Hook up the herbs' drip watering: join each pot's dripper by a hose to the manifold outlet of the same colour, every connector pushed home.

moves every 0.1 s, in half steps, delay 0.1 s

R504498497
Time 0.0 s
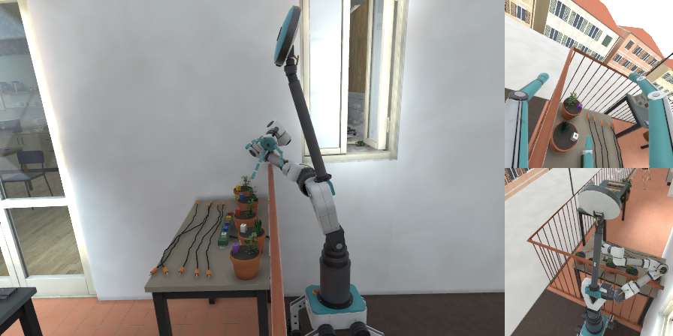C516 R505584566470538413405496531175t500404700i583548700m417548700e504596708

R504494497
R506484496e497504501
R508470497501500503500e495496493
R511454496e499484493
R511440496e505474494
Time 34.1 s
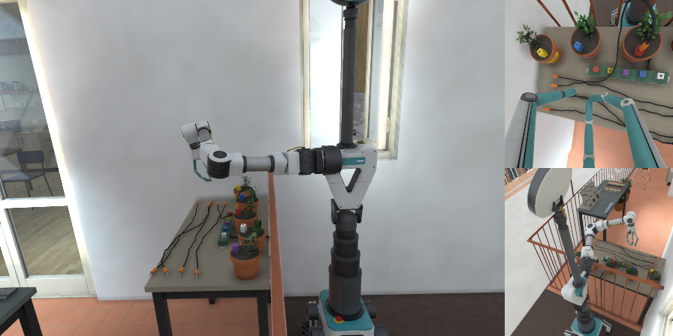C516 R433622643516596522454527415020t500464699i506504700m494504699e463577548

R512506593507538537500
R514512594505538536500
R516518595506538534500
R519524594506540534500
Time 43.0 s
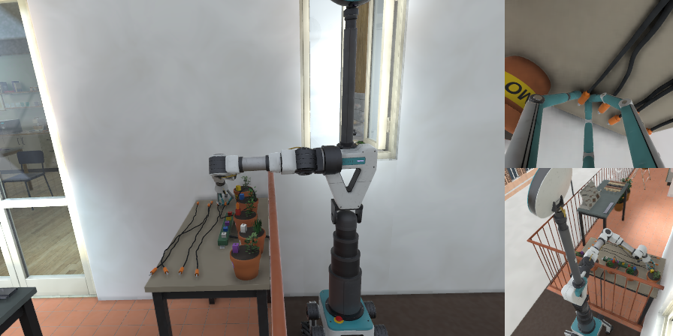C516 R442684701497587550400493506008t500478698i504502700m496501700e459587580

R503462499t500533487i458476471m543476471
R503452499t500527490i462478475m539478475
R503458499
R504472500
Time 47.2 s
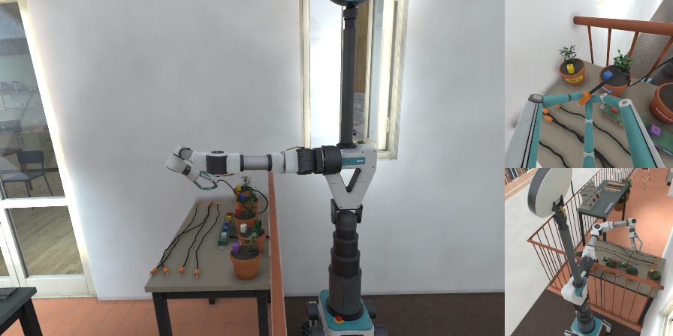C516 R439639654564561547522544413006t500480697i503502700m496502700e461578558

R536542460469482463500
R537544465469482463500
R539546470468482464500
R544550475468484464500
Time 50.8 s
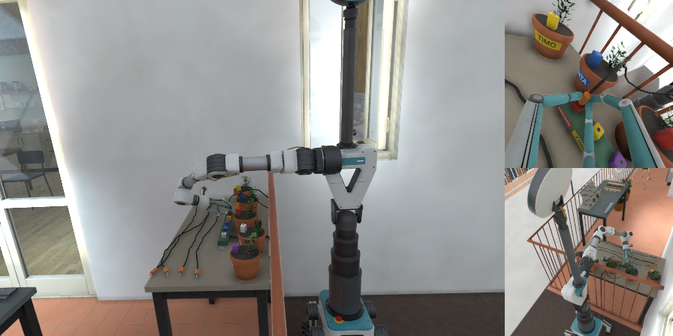C516 R457669643579545542549494413005t500480697i503502699m497502699e460583565

hold
hold
R504508500
R504514500
R504522500
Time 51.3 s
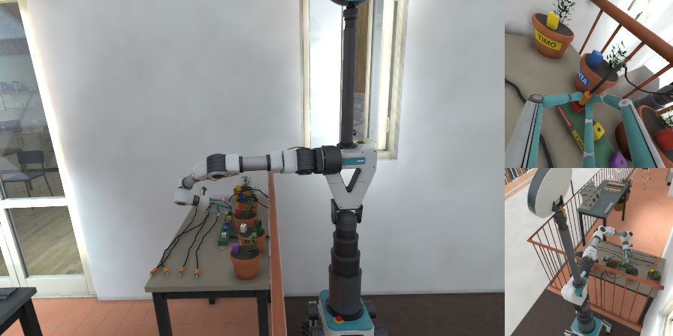C516 R458669643579545542549495413005t500481697i504502700m497502699e460583566

R503526499
R503524499
Ri447470460
R504506500
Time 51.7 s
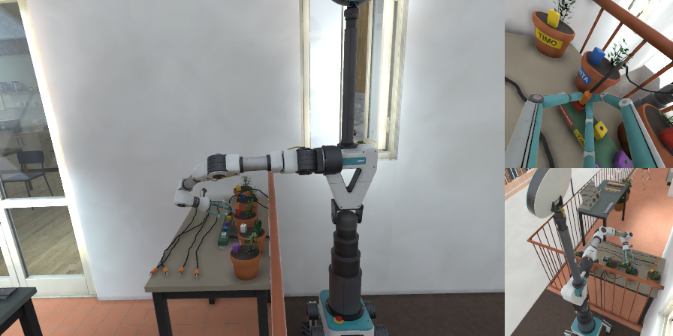C516 R457671643579544542549495413005t500481696i505502700m499502699e460584568

R504500500i447470460
R504498500
hold
hold
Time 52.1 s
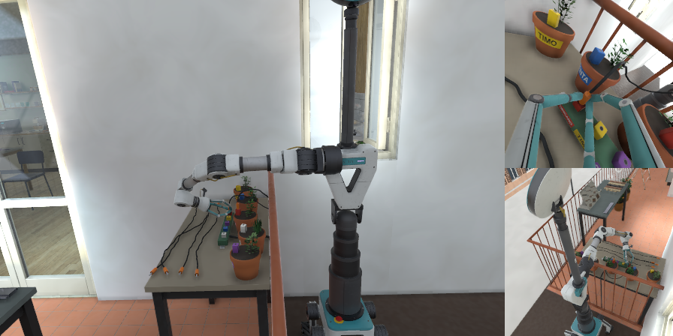C516 R457671643579545542549495413005t500481696i504502700m498502699e460584567

hold
Rt500507497i475486486m523486487
Rt500486500i501501499m496501500
Rt500484500i501501500
R502500501498498499500t500482500
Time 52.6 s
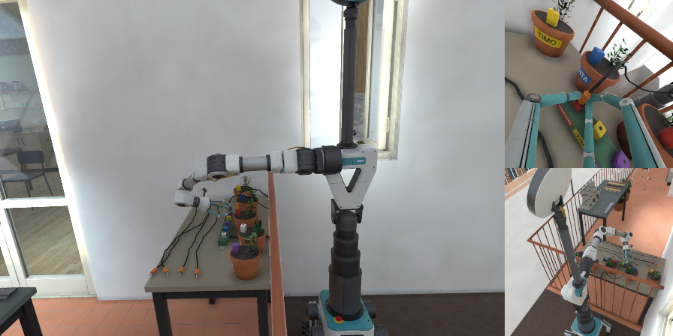C516 R458671642579545542549495413016t500469696i506503700m495503699e460584567

Rt500497501
Rt500506501i499499499
Rt500509502i498498499m500498501
Rt500506501i497498498m501498501
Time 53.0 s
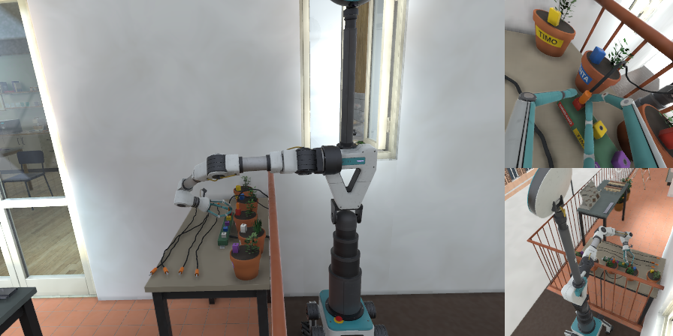C516 R458671642579545542549494413017t500469698i506504700m494504700e460584567

Ri497497498
Rm501498499
Rm502499498
hold
Rm502500498
Ri497498500
Rm501500500
R502494501m500500501
R499488497
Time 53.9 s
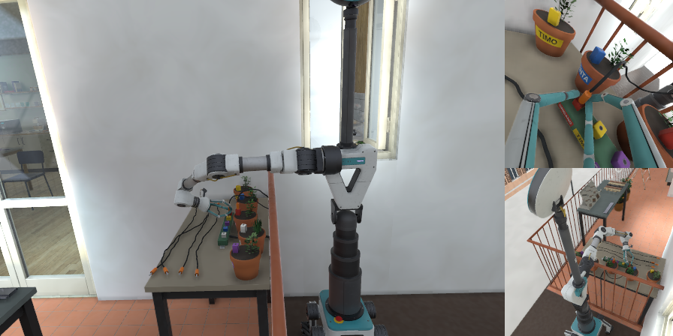C516 R458671642579545542549494413015t500472698i505503700m494504699e460584566

R489478490i498498499
R477466484500500504500
R461448483502502510500i500498499
R453434488503504517500t500499500i501499499
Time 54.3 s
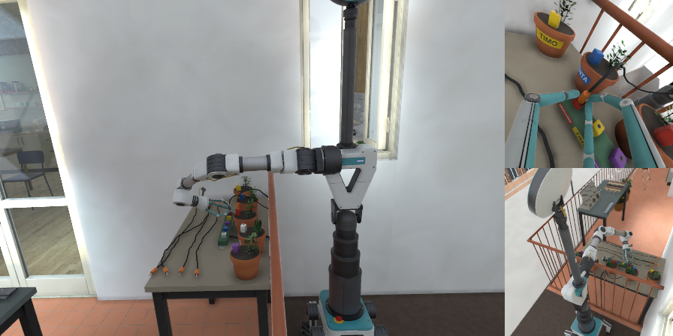C516 R455668641579546542549494413014t500472698i505502700m493504700e460583564

R450424493505508527500t500498501i501501500
R453420501505514536500
R459422507507518541500t500498501
R465428512510522543500i500501500
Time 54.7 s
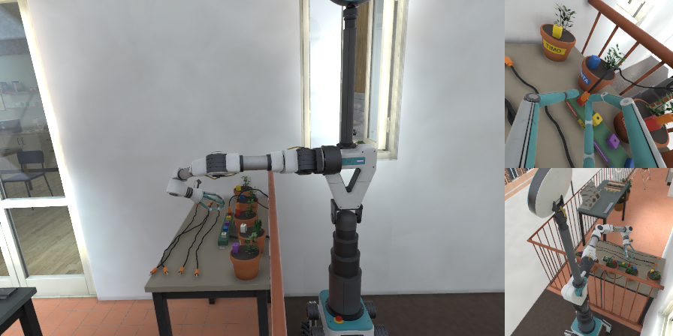C516 R446657640573556539545504411016t500470699i506502699m494504700e461579559

R471434515510524543500
R473436518509526545500
R475436519509526545500
R476438522509528545500
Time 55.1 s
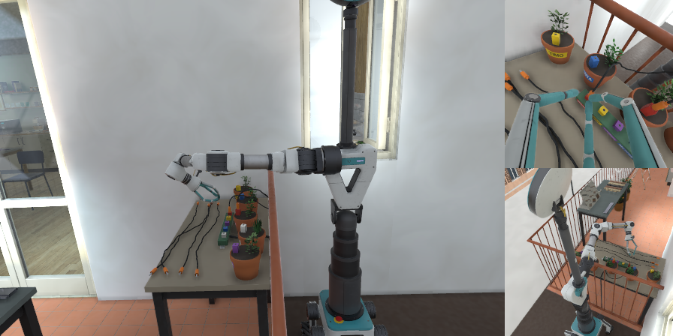C516 R440648641563570533530517406017t500469699i506503699m494503700e462575555

R477438524507528544500
R478440527507528544500
R478440531507528544500
R479440534507530544500
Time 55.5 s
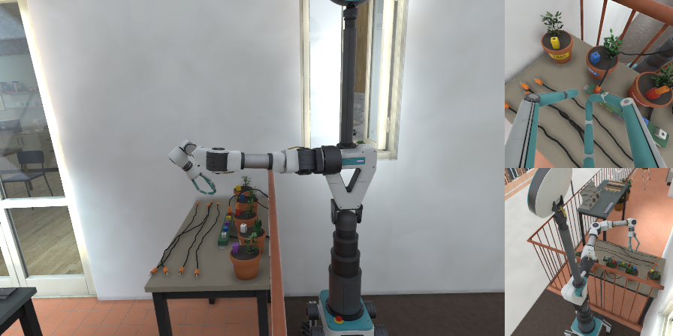C516 R435640645549583528510526404017t500469699i506503699m494503700e462574555

R481442539506530543500
R482444542507530541500
R485446548505532540500
R485450553505532540500
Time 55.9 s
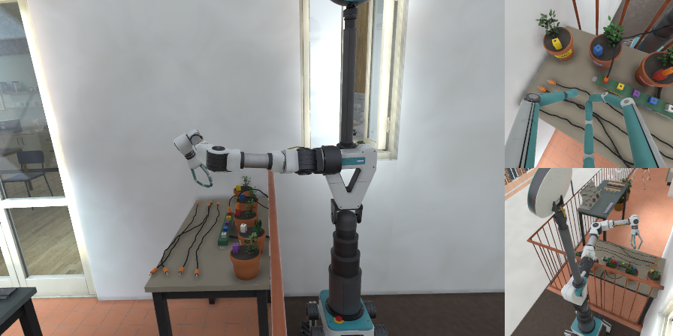C516 R430632651533591524487529405017t500469699i506503699m494503700e461574559

R489454559504532542500
R492460565504532542500
R495466569505534540500
R500476573503536539500
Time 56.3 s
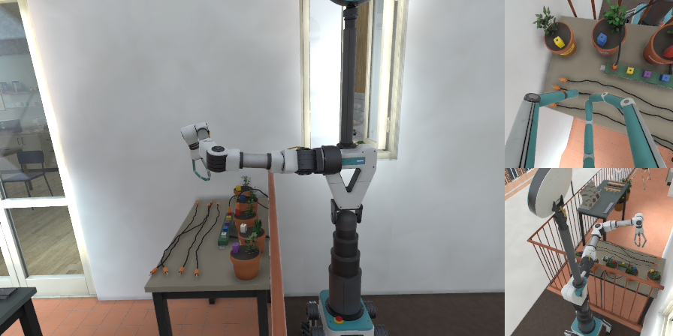C516 R427625660515596522464526410017t500469699i506503699m494503700e460576566

R502486577504536538500
R507498581504536538500
R509512582505538536500
R512524580505538536500
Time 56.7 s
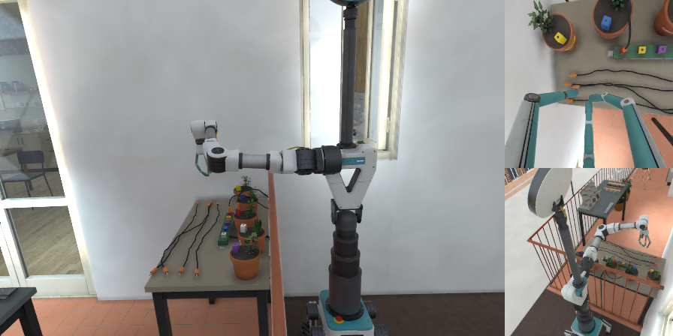C516 R426623672500598522443518420017t500469699i506503699m494503700e460579575

R516538577504540533500
R517548573504542533500
R518560567505542531500
R518570562507544530500
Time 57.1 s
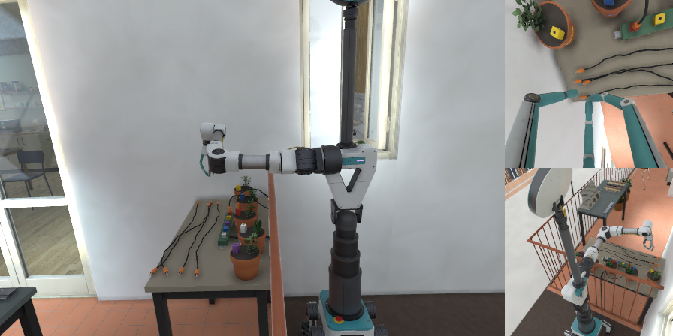C516 R427630685487596525424507435017t500469699i506503699m494503700e460582580

R516580553508544529500
R516588546509544527500
R515594538511546523500
R514600531512546521500
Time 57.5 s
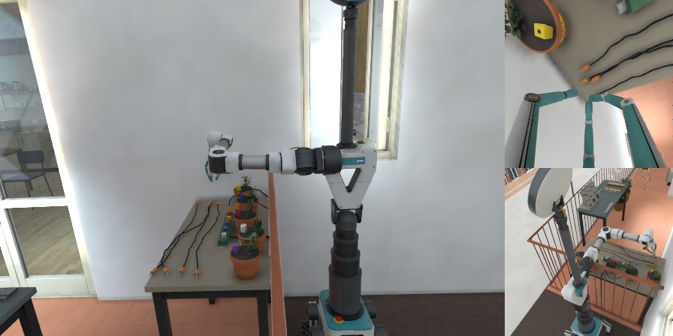C516 R428643694479592533411496455017t500469699i506503699m494503700e460582579

R513608524514546518500
R511614519514542513500
R507612512513536504500
R505606509510528498500
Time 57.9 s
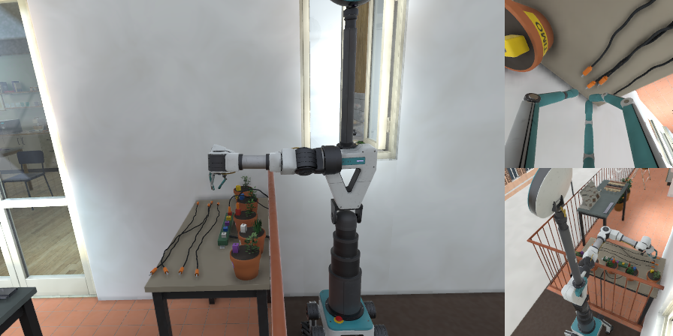C516 R430660699480588544403489478017t500469699i506503699m494503700e459582577

R502584505508518493500
R503562504504510491500
R500534500
R503516499
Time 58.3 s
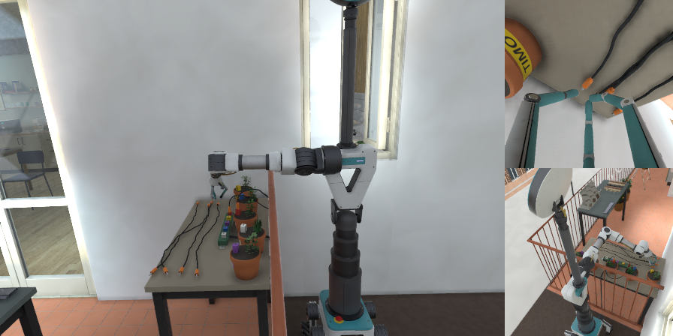C516 R430673701488586549401493488017t500469699i506503699m494503700e459584579

hold
hold
hold
hold
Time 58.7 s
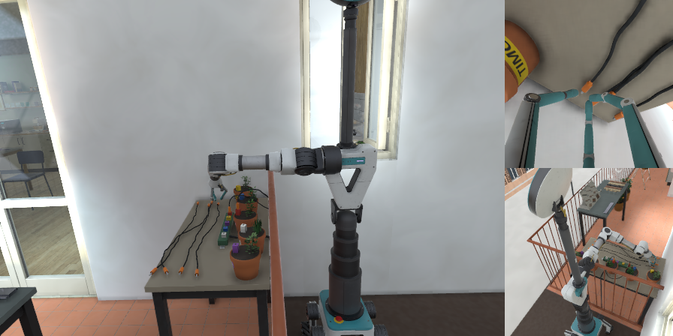C516 R430675701489586549401494488017t500469699i506503699m494503700e459584579

R503496499
hold
hold
R502496496
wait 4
R500512504500508500500
R497528510500514500500
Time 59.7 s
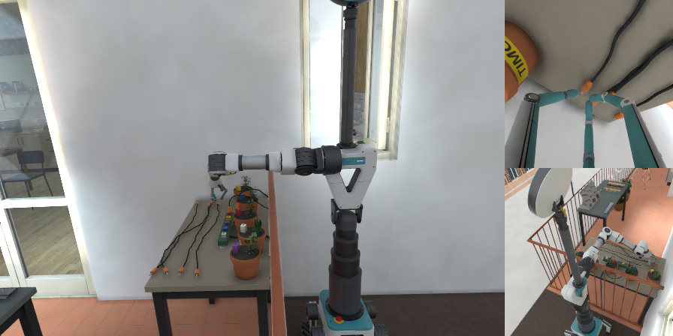C516 R430675700489586549401494488017t500469699i506503699m494503700e459584579

R497544510500514500500
R498548508500510500500
R500538504
R502528501
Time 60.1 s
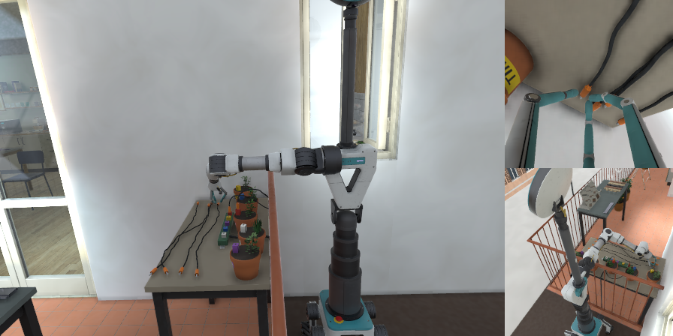C516 R430682702493586550400494495017t500469699i506503699m494503700e460587582

R503516499
hold
hold
Rt500499500
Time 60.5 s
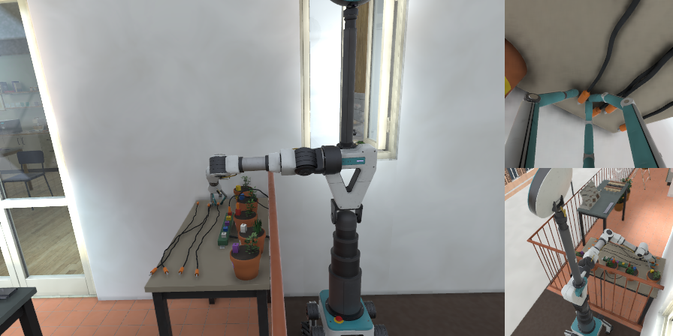C516 R430684702493586550400494495017t500469700i505503700m494503700e460588583

Ri500500501
Rt500498501
Rt500502500i498499500m503498499
Rt500505500i497498500m504498500
hold
Rt500505500
Rt500505500
Rt500505500
